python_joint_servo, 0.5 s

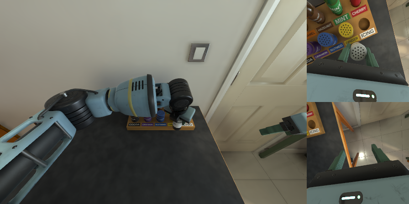R joints 104 97 -68 133 89 -83 36, 376 -427 1040, 34 1 -94, 0 -100 -1, 79. L joints 108 1 -85 89 69 -83 51, 487 -118 966, 27 -20 -94, -59 -80 0, 43. Torso joints 434. Base. Head 0 42. Camera 182 0 1352, 74 0 -67, 0 -100 0
right.servo_j([1.823, 1.692, -1.181, 2.313, 1.547, -1.441, 0.634])
right.gripper.move(0.079)
left.servo_j([1.880, 0.016, -1.480, 1.552, 1.203, -1.443, 0.895])
left.gripper.move(0.043)
torso.move(0.434)
base.move(0.000, 0.000, 0.000)
head.move(0.002, 0.733)

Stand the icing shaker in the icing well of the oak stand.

right.servo_j([1.817, 1.691, -1.188, 2.313, 1.542, -1.434, 0.634])
left.servo_j([1.879, -0.194, -1.486, 1.174, 1.217, -1.372, 0.713])
left.gripper.move(0.039)
torso.move(0.436)
